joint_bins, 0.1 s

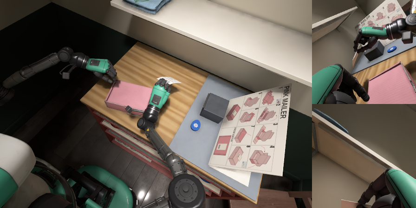R joints 111 45 -124 106 -35 -70 133, 676 -145 1043, 95 10 -30, 30 0 95, 0, tips 16 43 123, 17 53 125, 6 45 63, -10 43 56, -22 42 51. L joints 77 50 -57 96 106 -51 -33, 577 82 1009, 17 -38 -91, -37 83 -41, 0, tips 15 -36 124, 16 -58 125, 6 -44 74, -10 -41 66, -22 -39 59. Torso joints 209. Base. Camera 233 -308 1640, 46 19 -87, 48 -88 6

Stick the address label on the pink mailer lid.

128 131 127 132 106 141 144 0 128 128 128 128 128 128 128 128 128 128 128 128 128 128 128 128 128 128 128 128 128 128 2 128 128 128 128 128 128 128 128 128 128 128 128 128 128 128 128 128 128 128
